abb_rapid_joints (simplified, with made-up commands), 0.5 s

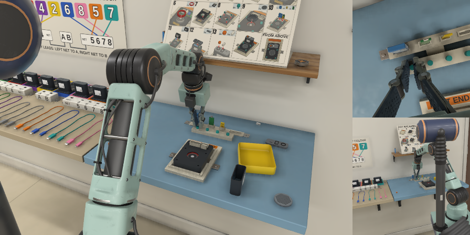R joints -28 32 -11 78 6 52 3, 641 227 39, 31 9 -95, 24 -97 -1, 10. Torso joints 143. Base. Camera -148 -317 578, 68 56 -48, 63 -77 -1
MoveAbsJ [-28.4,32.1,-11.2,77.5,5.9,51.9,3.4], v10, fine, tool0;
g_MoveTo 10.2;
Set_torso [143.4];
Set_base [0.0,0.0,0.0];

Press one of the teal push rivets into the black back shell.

MoveAbsJ [-28.6,29.2,-11.4,76.6,5.3,55.7,3.7], v80, fine, tool0;
g_MoveTo 0.0;
Set_base [0.0,-0.1,0.0];
